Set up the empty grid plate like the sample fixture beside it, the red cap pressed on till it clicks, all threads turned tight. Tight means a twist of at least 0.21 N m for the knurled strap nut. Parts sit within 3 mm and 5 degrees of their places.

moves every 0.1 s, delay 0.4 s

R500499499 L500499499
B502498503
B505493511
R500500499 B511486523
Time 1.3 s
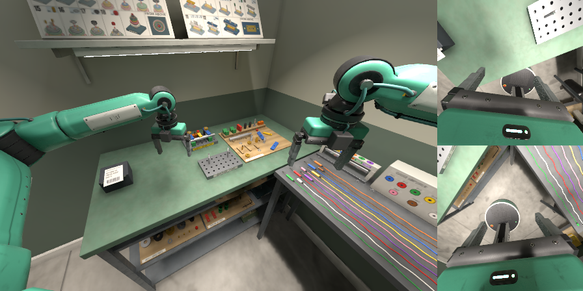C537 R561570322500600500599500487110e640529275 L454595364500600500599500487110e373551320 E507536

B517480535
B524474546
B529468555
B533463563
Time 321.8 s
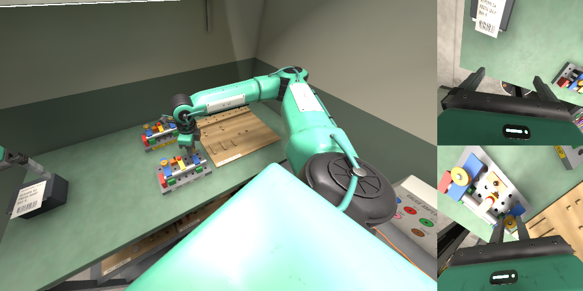C549 R470623350500600500510500600026e560560373 L370591293500600500577500564110e347548204 E460548

R501500499500560500500e497501500
R501500499501561500500
R501500499501561500500
R501500499500560500500
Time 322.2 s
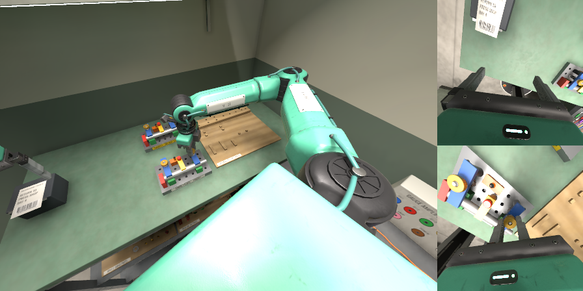C549 R470623350500600500541500591026e560561373 L370591293500600500577500564110e347548204 E460548

R501500499500560500500e498502500
R501500499500560500500
R501500499500561500500
R501500499501561500500e497503500
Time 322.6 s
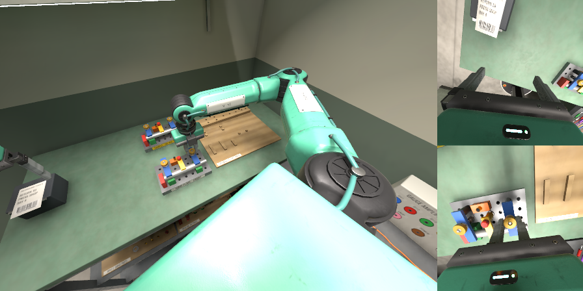C549 R470623350500600500596500527026e560561373 L370591293500600499577500564110e347548204 E460548

R501500499501561500500
R501500499500560500500e498502500
R501500499500560501500
R501500499500560501500e500500500
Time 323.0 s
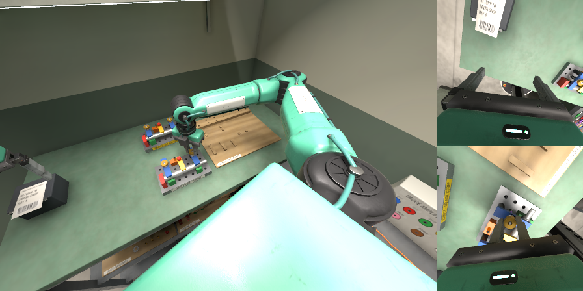C549 R470624350500600500583500444026e560563373 L370591293500600500577500564110e347548204 E460548

R501500499500561500500
R501500499501561500500
R501500499501560500500
R501499499500560500500
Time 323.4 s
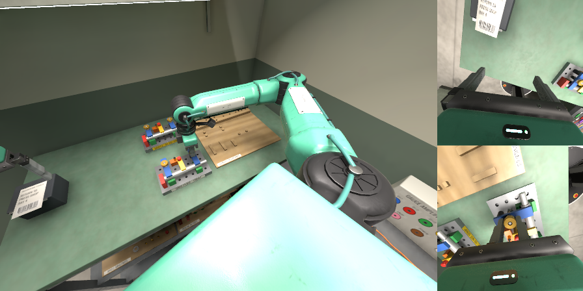C549 R470623350500600500510500401026e560563373 L370591293500600500577500564110e347548204 E460548

R501499499500561500500e497501500
R501499499500561500500
R501499499501560500500
R501499499501560500500
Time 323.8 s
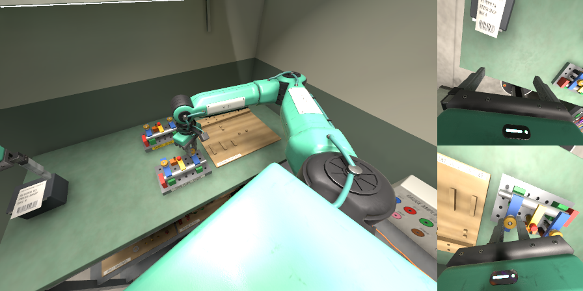C549 R470623350500600500430500428026e560564373 L370591293500600499577500564110e347548204 E460548

R501499500500561500500e498501500
R501499500500561500500
R501499499500560500500
R501499499500556500500
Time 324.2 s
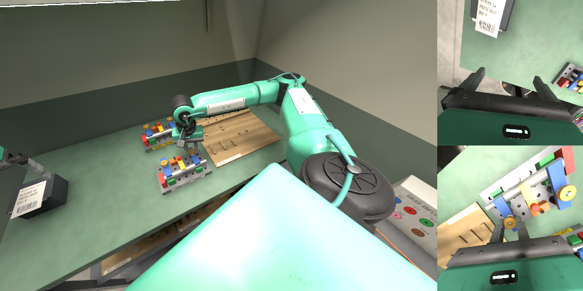C549 R470623350500600500400500507026e560565373 L370591293500600499577500564110e347548204 E460548

R501499499500536500500
R501499499500514500500
hold
hold
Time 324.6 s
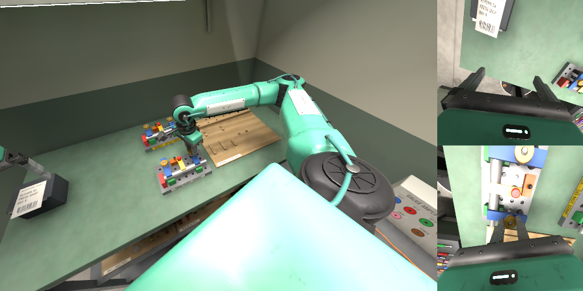C549 R470623350500600500440500580025e560566373 L370591293500600499577500564110e347548204 E460548

hold
R501499499500477500511e499495501
R501499499500454500500
R500499499500443500500
R500499499500442500500
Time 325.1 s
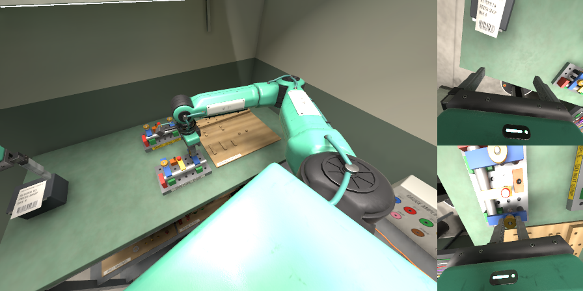C549 R470623350500600500450500587025e560567373 L370591293500600499577500564110e347548204 E460548

R500499500500442500500
R501499500500442500500e498497500
R501500499500442500500
R501499499500442500500
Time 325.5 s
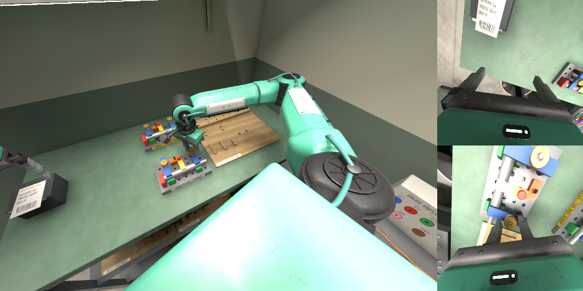C549 R470623350500600500405500531036e560565373 L370590293500600499577500564110e347548204 E460548

R501499499500442500500e500496501
R500499499500442500500
R500499499500442500500
R500499499500442500500
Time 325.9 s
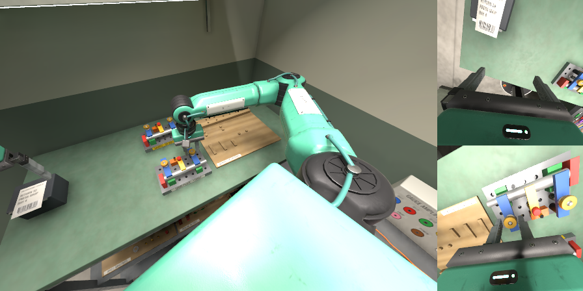C549 R470624350500600500413500450036e560565373 L370591293500600500577500564110e347548204 E460548

R501499500500442500500e499497500
R501499500500442500500
R501499499500442500500
R501501498499442500500
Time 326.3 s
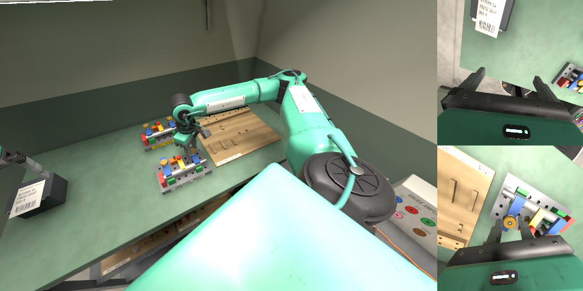C549 R470622350500600500479500402036e560562373 L370590293500600499577500564110e347547204 E460548

R500499499500442500500e497497500
R500499500500442500500
R501499499500442500500
R501500499500442499500
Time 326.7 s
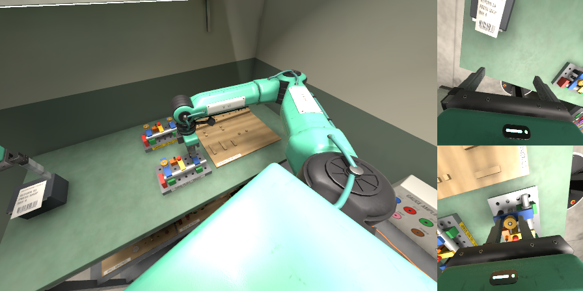C549 R470623350500600500559500419036e560563373 L370591293500600500577500564110e347548204 E460548

R501499499500442499500
R501499500500442500500e497496500
R501499499500442500500
R501498499500442500500
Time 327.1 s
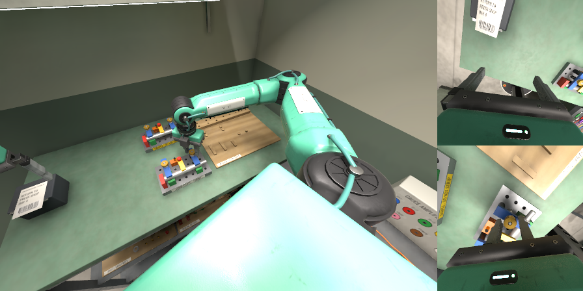C549 R470624350500600500599500490036e560563373 L370592293500600500577500564110e347548204 E460548

R501499499500442500500
R500500500500442500500
R500500499500442499500e496498501
R500499499500446499500
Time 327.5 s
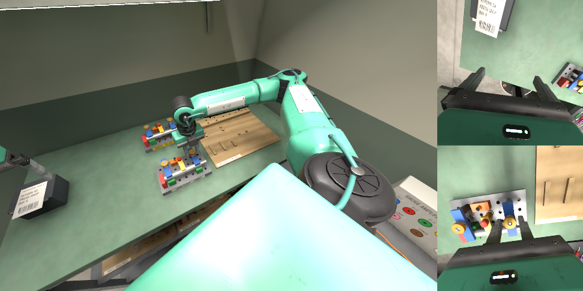C549 R470624350500600500574500567036e560562373 L370592293500600500577500564110e347548204 E460548

R501498499500465500500
hold
hold
hold
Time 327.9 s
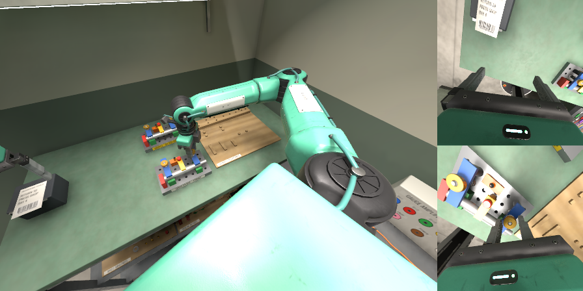C549 R470623350500600500501500600036e559560373 L370591293500600499577500564110e347548204 E460548

R500500500500500500464
hold
hold
hold
hold
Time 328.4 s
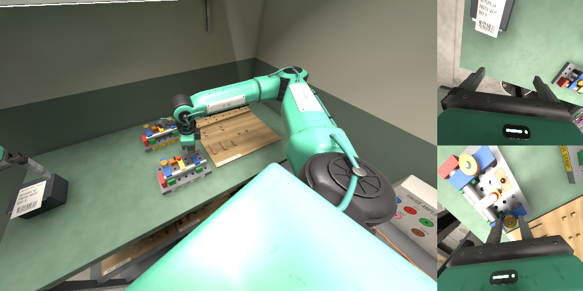C549 R470623350500600500490500599036e560560373 L370591293500600499577500564110e347548204 E460548

hold
hold
hold
R500499499500504500500
R500499499500523500500
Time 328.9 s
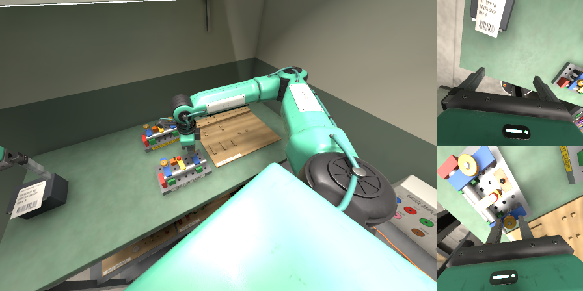C549 R470623350500600500489500599027e559560373 L370591293500600499577500564110e347548204 E460548

R500499499500544500500e497500500
R501499499500556500500 Le500501502
R501499500501558500500e498501500
R501499500501558500500
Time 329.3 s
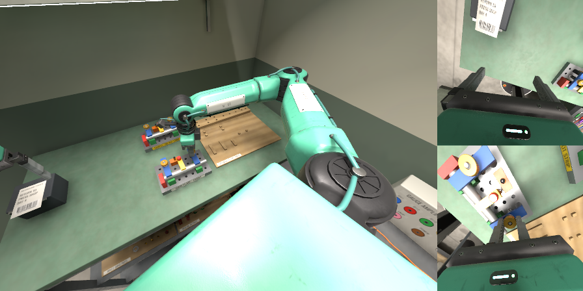C549 R470623350500600500495500600027e559560373 L370591293500600500577500564110e347548204 E460548

R500499500501558500500
R501499500501558500500e497502500
R501499500501558501500
R501499500501558500500e499500501
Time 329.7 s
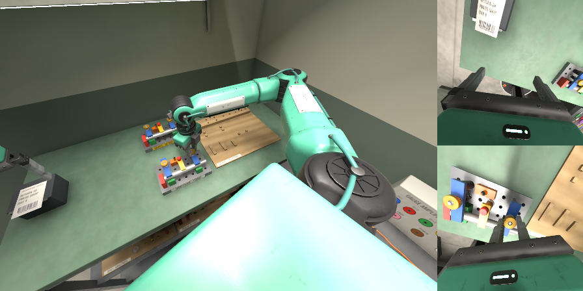C549 R470624350500600500567500574027e560562373 L370592293500600499577500564110e347548204 E460548

R501499500500558500500
R501499500500558500500
R501499500501559500500
R501499500501559500500e498500500
